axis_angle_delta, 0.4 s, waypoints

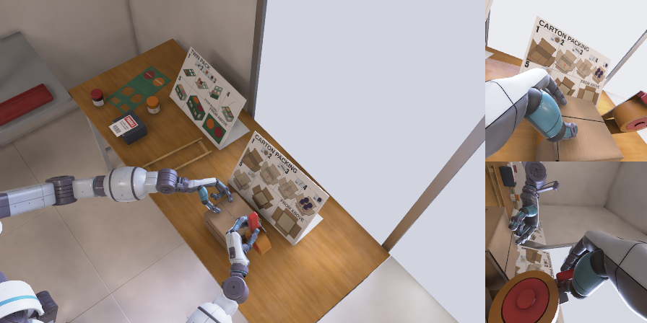R 898 -348 246, 93 21 -31, -1 84 54, 17, tips 11 38 152, 30 70 153, 8 82 156. L 914 -158 125, 13 -86 -49, -99 -13 -4, 30, tips 24 -23 153, 22 -93 155, 8 -54 91. Base. Camera 369 -836 1828, 37 39 -84, 78 -63 5

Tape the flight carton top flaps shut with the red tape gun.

right position: -0.6 0.1 0.5; rotation: -1.00 -0.02 0.03 13.5; gripper: 0.2; thumb: 2.6 3.4 -1.3; index: 0.0 -1.1 -0.5; middle: -0.2 -2.2 -1.1
left position: -0.1 0.0 -0.4; rotation: 0.88 0.46 -0.13 0.4; gripper: 3.2; thumb: -0.3 0.1 0.0; index: -0.1 -0.1 -0.1; middle: 0.0 0.0 0.0
base: 0.0 0.0 0.0
